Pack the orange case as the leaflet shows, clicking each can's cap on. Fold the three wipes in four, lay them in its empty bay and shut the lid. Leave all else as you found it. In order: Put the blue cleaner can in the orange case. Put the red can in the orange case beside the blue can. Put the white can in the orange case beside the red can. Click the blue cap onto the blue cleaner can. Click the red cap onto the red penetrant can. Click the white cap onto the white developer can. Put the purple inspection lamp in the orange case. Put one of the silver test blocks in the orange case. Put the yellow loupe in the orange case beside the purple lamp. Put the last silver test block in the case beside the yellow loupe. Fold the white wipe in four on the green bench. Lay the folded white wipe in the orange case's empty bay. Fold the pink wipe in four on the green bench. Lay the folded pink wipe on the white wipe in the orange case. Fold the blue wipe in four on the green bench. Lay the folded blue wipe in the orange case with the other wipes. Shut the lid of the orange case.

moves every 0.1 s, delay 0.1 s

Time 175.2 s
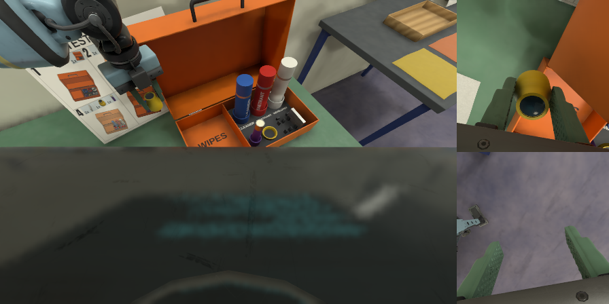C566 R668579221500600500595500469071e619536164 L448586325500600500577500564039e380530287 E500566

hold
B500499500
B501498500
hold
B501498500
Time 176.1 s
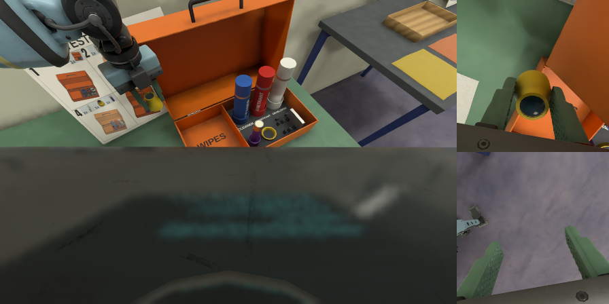C566 R668579220500600500595500469071e619536164 L448586325500600500577500564039e380530287 E500566

B502497500
B502497500
B502496500
B502496500
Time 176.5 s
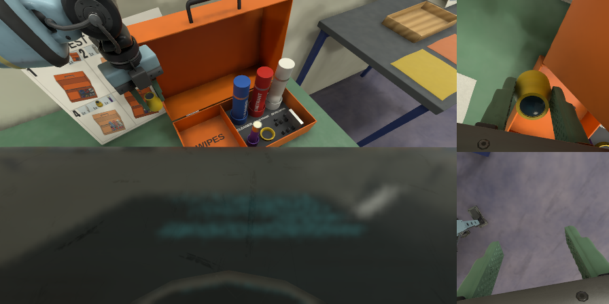C566 R668579220500600500595500469071e619536164 L448587325500600500577500564039e381530287 E500566

B502496500
B502495500
B502495500
B502495500
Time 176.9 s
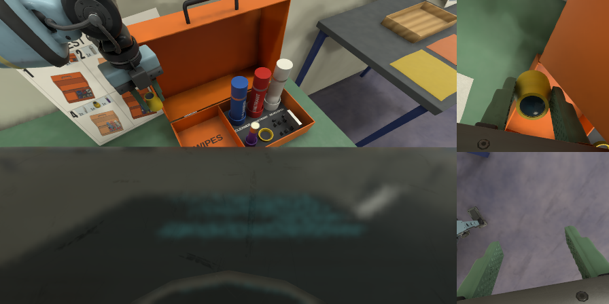C566 R668579220500600500595500469071e619536164 L448587325500600500577500564039e380530287 E500566

B502496500
B502495499
L501500501500500500500 B499503500
B495510501
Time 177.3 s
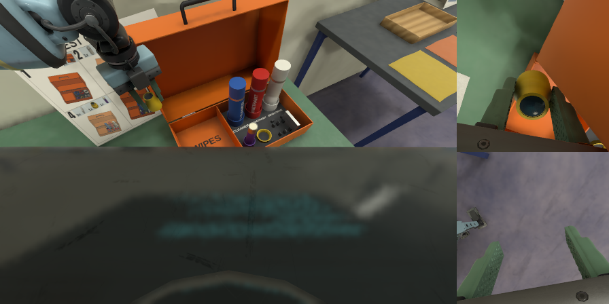C566 R668579220500600500595500469071e619536164 L447587325502600501575498566039e379530286 E500566

L500500500 B495511501
hold
hold
hold
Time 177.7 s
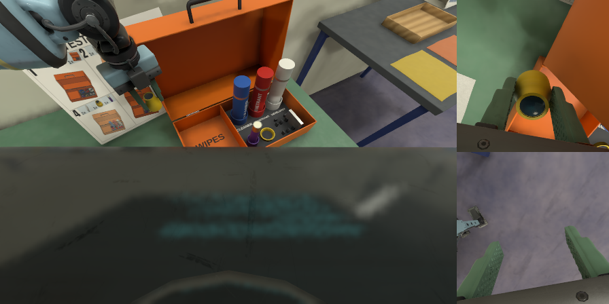C566 R668578220500600500595500469071e620536164 L448587326501600501576499565039e381530287 E500566

hold
hold
hold
hold
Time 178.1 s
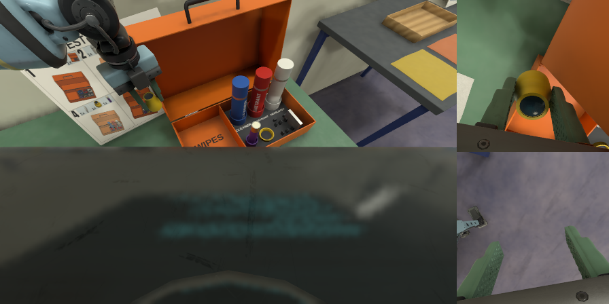C566 R668579221500600500595500469071e619536164 L447587325501600501576499565039e380530287 E500566

hold
hold
hold
hold
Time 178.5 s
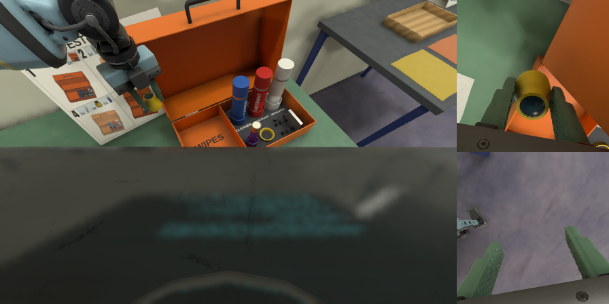C566 R668579221500600500595500469071e619536164 L447587325501600501576499565039e379530287 E500566

hold
hold
hold
L502500496
L505500491
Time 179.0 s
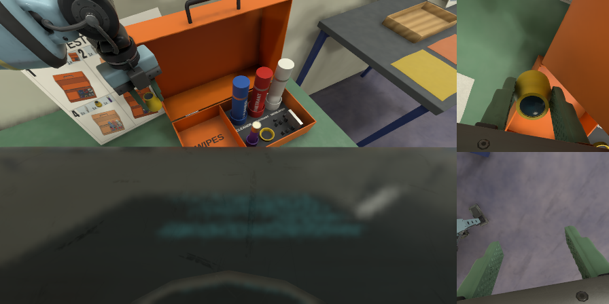C566 R668579220500600500595500469071e619536164 L447587325501600501576499565039e379530287 E500566

L508500485
L510499481
L511499479
L511500479
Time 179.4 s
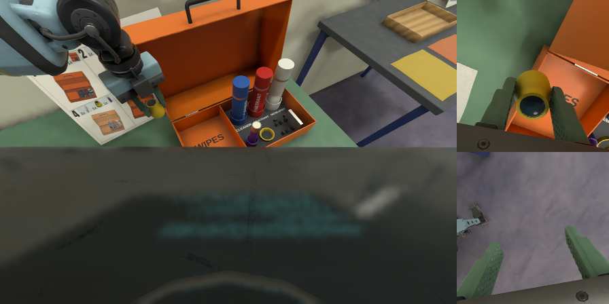C566 R668579220500600500595500469071e619536164 L451586317501600501576499565039e380530287 E500566

L511500479
L511500480
L509500484
L506500489
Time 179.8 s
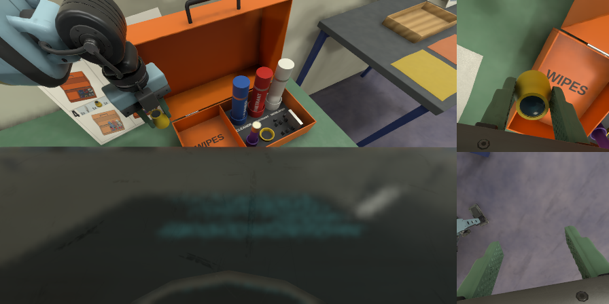C566 R668579220500600500595500469071e619536164 L456587309501600501576499565039e381529288 E500566

L503500494
hold
hold
hold
B501498500
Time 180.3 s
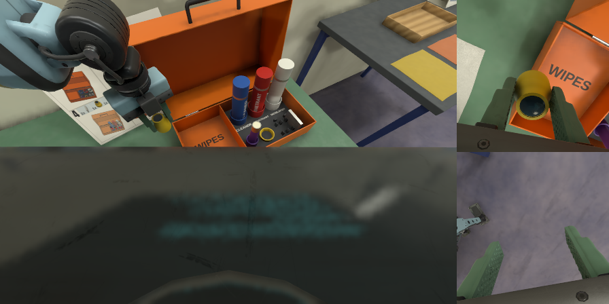C566 R668579220500600500595500469071e619536164 L456587307501600501576499565039e381529288 E500566

B503494500
B506487500
B509480500
B512474500
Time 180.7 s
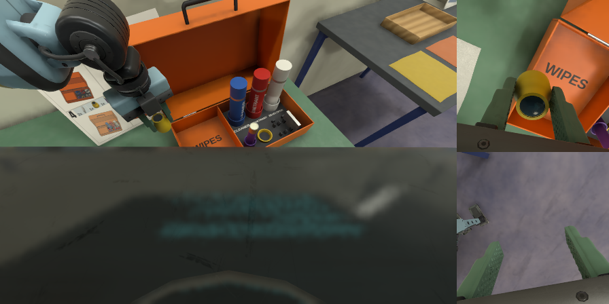C566 R668579220500600500595500469071e618536164 L457587307501600501576499565039e381530288 E500566

B513470500
B514467499
B515466499
B516467500
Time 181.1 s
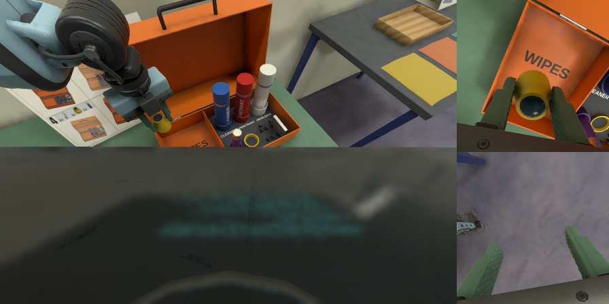C566 R668579220500600500595500469071e617536163 L456587307501600501576499565039e379529287 E500566

B515469500
B513472500
B510477500
B507483500
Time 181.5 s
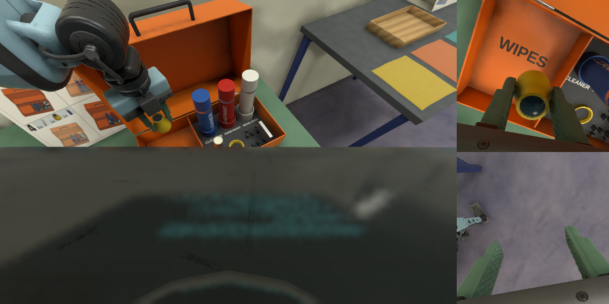C566 R668579220500600500595500469071e618536164 L456587307501600501576499565039e381529288 E500566

B504490500
B502496500
hold
hold
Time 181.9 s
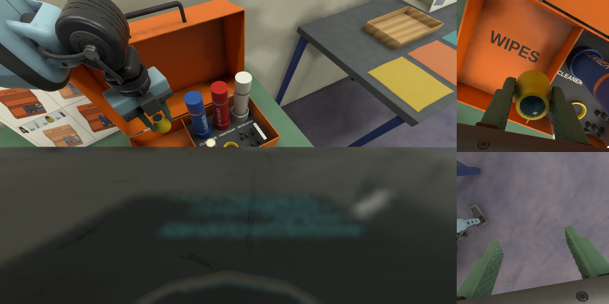C566 R668579221500600500595500469071e619536164 L456587307501600501576499565039e381529288 E500566

hold
hold
hold
hold
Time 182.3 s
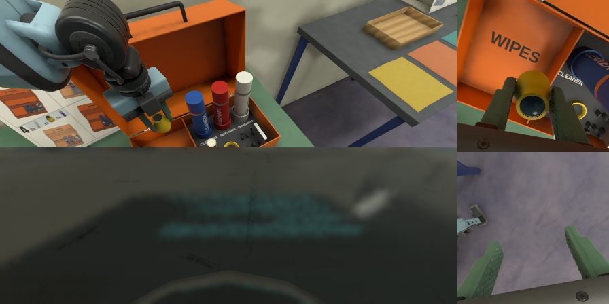C566 R668579220500600500595500469071e619536164 L456587307501600501576499565039e381529288 E500566

L500500500
L504500499500497500500
L508500497500493500500
L513500495500489500500
L517500495500485500500
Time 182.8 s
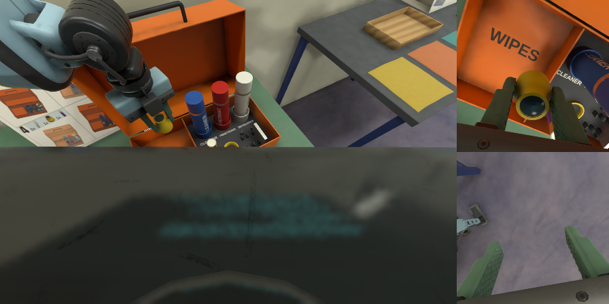C566 R668579220500600500595500469071e619536164 L459587306501600501571499570039e384529290 E500566

L519499494500484500500
L518499494500484500500
L518500494500484500500
L518500494500484500500
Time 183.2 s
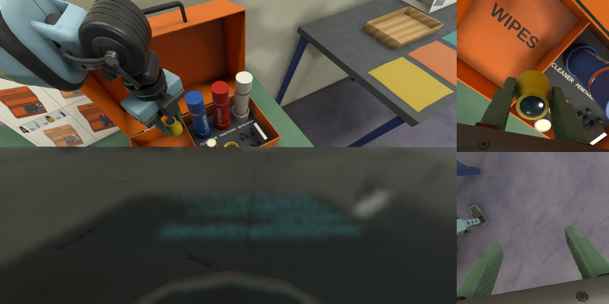C566 R668579220500600500595500469071e619536164 L466587304500600501552499585039e390528295 E500566

L518500494500484500500e518494510
L518500494500484500500e517492509
L519500494500484500500
L519500495500484500500
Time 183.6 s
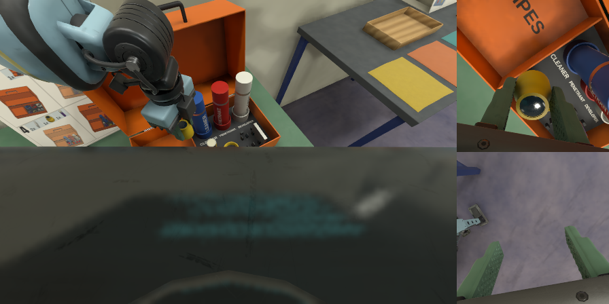C566 R668579221500600500595500469071e619536164 L473587302500600501533500594039e396526299 E500566

L520501498500484500500
L521502501500484499500
L524504505500484499500
L525505508500484500500
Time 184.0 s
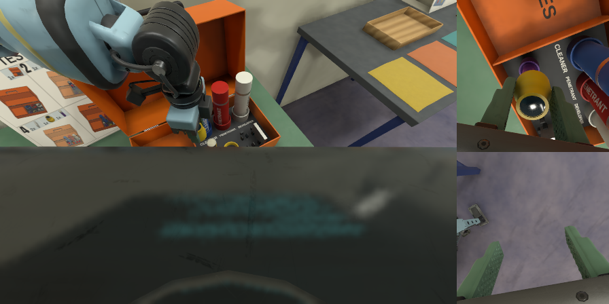C566 R668579221500600500595500469071e619536164 L483587301500600500506500600039e408525304 E500566

L526506509500484500500
L526506510500484500500
L526506510500484500500
L526505510501484500500
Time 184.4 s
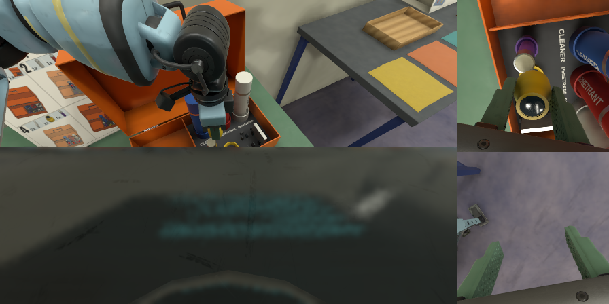C566 R668579221500600500595500469071e619536164 L493590304500600500485500599039e417526307 E500566

L525505510501485499500e526498504
L524507509501485499500e524501504
L520511507500487500500e521505503
L514516505500491500500
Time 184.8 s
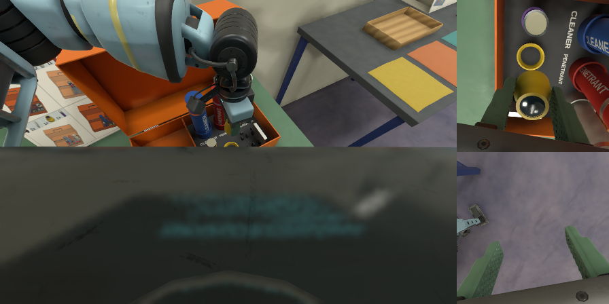C566 R668579220500600500595500469071e619535164 L506593308500600500460500592039e430528309 E500566

L508520504
L502526501
L500522500
L499516499
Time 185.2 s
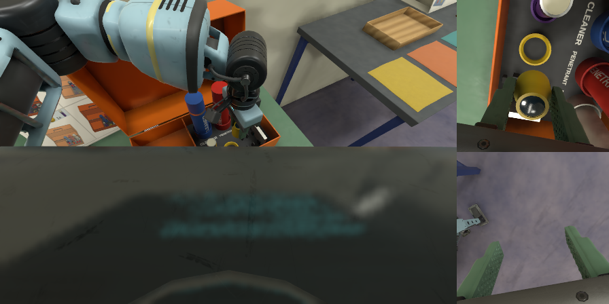C566 R668579221500600500595500469071e619536164 L508602310500600500455500589039e433533310 E500566

L500508500
hold
L500500500
L500500500500499500500
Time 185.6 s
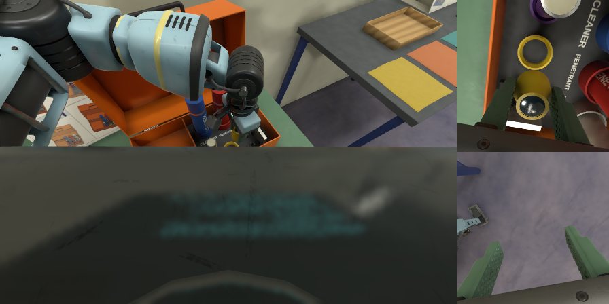C566 R668579221500600500595500469071e619536164 L508606310500600500455500589039e433534310 E500566

hold
hold
L498505499
L496510498
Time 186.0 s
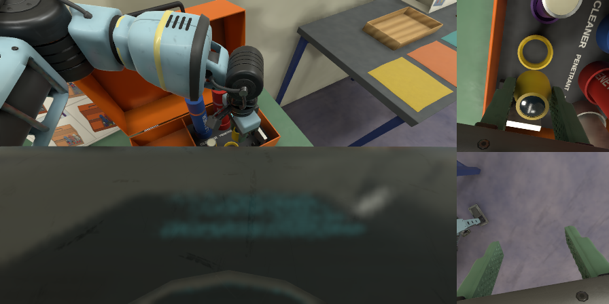C566 R668579221500600500595500469071e619536164 L508606310500600500454500589039e433535310 E500566

L494516496
L494520496
L493523495
L493523496
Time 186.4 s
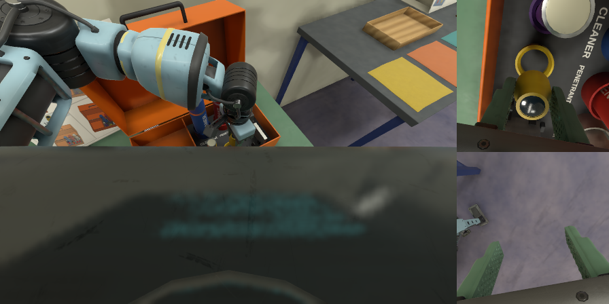C566 R668579221500600500595500469071e619536164 L505615308500600500454500589039e431540310 E500566

L495519497500501500500
L496515498
L498512499
L499511499
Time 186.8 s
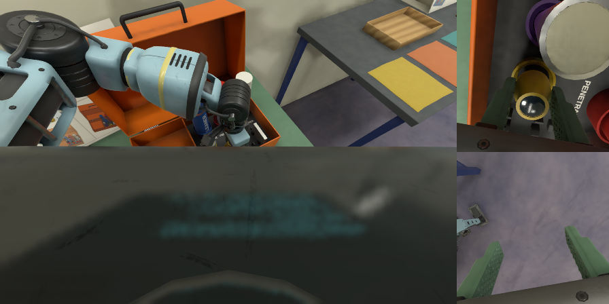C566 R668579221500600500595500469071e619536164 L504622307500600500455500589039e430544310 E500566

L499509499
L500508500
L500507500
L500506500
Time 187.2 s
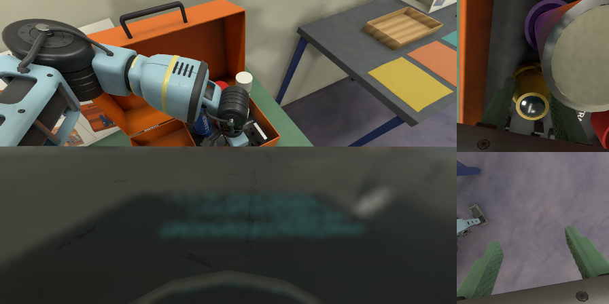C566 R668579221500600500595500469071e619536164 L504626307500600500455500589039e430546310 E500566

hold
hold
L500502500500500501490
L500501500
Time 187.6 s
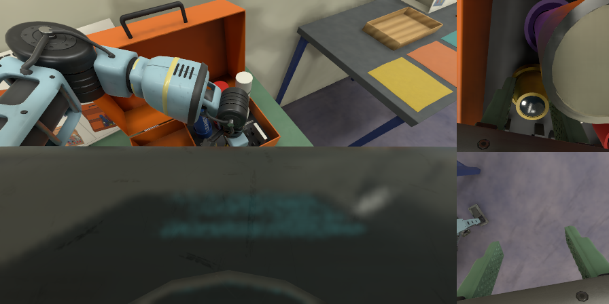C566 R668579221500600500595500469071e619536164 L504626307500600500455500589039e430546310 E500566

L500501500500500500517
hold
L499500500
hold
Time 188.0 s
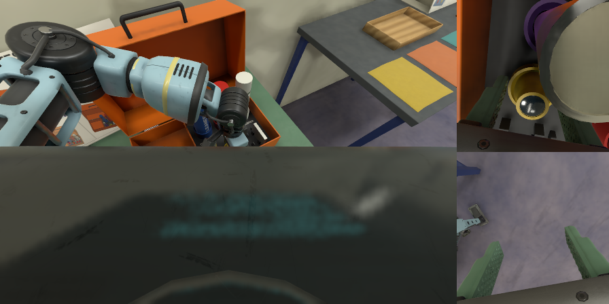C566 R668579221500600500595500469071e619536164 L504626307500600500455500589056e430546310 E500566

L500500500
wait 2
L500495500
L501489501
L501482501500499500500e501486501
L501477500
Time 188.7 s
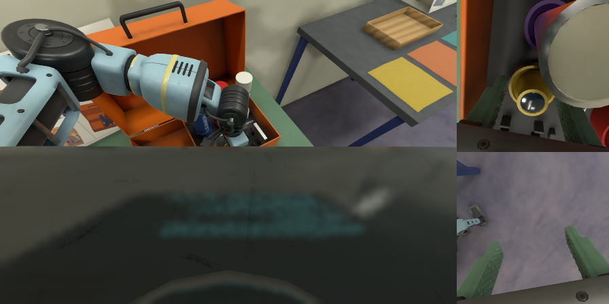C566 R668579221500600500595500469071e619536164 L504623307500600500455500589056e430545310 E500566

L502472501
L502469501
L502465501
L501462501500500501500
